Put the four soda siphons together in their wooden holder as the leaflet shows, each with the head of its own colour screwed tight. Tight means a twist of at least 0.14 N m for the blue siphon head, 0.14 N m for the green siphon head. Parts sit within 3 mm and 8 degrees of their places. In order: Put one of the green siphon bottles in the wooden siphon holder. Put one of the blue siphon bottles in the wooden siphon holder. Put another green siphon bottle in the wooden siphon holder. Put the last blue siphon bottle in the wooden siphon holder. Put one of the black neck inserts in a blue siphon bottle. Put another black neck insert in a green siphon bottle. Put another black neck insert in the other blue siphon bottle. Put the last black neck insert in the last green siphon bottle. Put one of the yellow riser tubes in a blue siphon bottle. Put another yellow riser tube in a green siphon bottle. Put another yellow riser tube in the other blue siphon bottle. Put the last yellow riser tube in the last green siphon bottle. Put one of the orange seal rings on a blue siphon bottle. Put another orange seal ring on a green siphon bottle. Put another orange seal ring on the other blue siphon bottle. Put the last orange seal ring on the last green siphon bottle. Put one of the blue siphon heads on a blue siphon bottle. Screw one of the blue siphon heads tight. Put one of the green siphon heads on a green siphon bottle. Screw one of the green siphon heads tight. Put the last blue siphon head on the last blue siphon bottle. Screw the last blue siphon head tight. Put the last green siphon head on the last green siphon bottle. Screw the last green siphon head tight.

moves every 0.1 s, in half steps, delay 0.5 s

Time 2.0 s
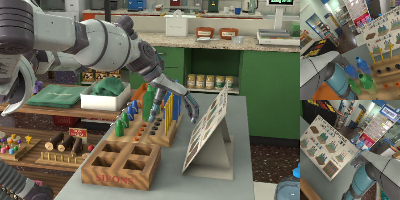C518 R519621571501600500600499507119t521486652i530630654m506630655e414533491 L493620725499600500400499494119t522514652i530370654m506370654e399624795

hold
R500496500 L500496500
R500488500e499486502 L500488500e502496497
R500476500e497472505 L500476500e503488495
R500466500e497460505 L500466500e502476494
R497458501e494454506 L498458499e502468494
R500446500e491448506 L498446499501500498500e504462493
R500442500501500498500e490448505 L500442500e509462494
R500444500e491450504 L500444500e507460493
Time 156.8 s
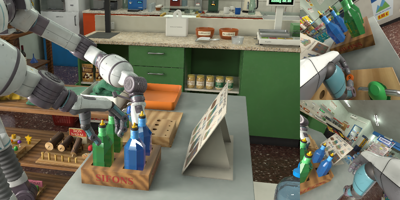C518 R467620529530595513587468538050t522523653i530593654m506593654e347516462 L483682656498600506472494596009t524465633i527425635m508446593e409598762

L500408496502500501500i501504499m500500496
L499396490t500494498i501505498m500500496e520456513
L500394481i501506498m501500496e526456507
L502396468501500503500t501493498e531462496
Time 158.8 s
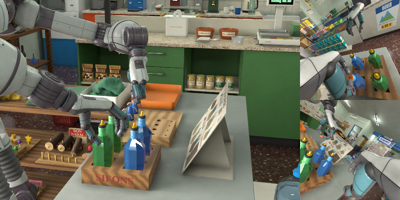C518 R467620529530595512587468538050t522523653i530593654m506593654e347516462 L484619605495599510472489595007t524463634i527425636m509445579e442577732

L502532442
L501538472500500500500
L500530493
L502516501
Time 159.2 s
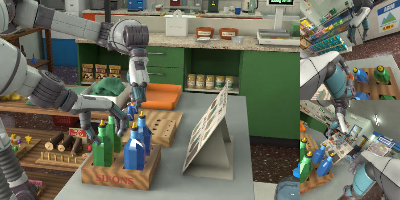C518 R467620529530595512587468538050t522523653i530593654m506593654e347516462 L485616582494599511472488595007t524463634i527425636m509445579e450574712

hold
hold
hold
L498510499498500499500
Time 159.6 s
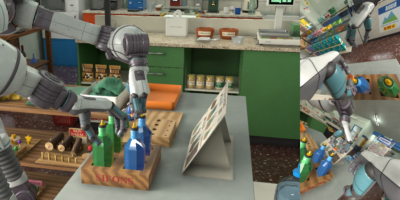C518 R467620529530595513587468538050t522523653i530593654m506593654e347516462 L485622572494599512472487595007t524463634i527425636m509445579e452576699

L498520499497500501500
L499524502497500501500e497508505
L500518500
L500514500
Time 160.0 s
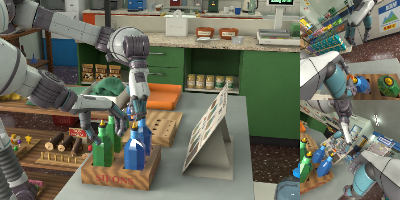C518 R467620529530595513587468538050t522523653i530593654m506593654e347516462 L485623572494599511472487595007t524463634i527425636m509445579e452577699

L498516499
L500516500
L500516500
hold
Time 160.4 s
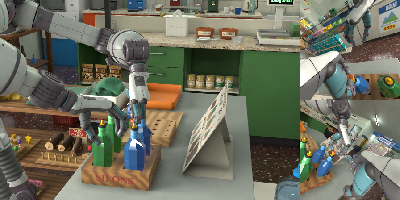C518 R467620529530595513587468538050t522523653i530593654m506593654e347516462 L485626572494599510472489595007t524463634i527425636m509445579e451579700

L500504500
hold
hold
Lt500495498i501505498
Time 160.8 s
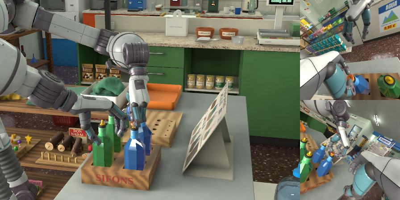C518 R467620529530595513587468538050t522523653i530593654m506593654e347516462 L485630571494599510472489595007t524463634i527425636m509445579e450580700

Lt500498499i500502499
Lt500501500i500499500
hold
Lt500502500i500498500
Lt500502500i500497500m500500502
Lt500505500i499493500m500501507
Lt500507500i499491499m500502509
